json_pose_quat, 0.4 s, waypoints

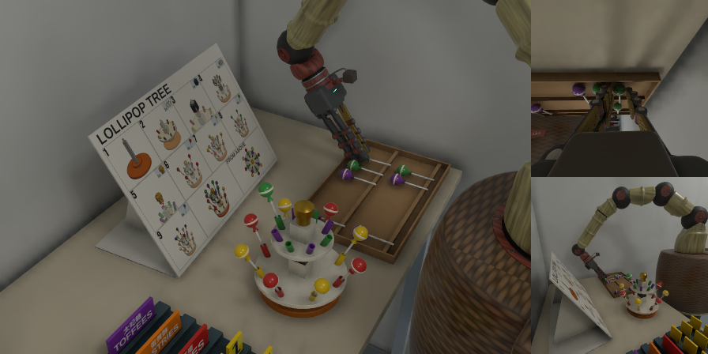R 527 -287 35, -60 -14 -79, 23 -97 0, 26. Base. Camera -51 712 788, 53 -61 -59, -76 -65 0
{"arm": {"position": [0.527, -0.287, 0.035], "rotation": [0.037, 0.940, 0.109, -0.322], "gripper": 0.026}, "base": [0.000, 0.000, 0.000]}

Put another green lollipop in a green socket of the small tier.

{"arm": {"position": [0.525, -0.283, 0.076], "rotation": [0.058, 0.944, 0.094, -0.310], "gripper": 0.020}}
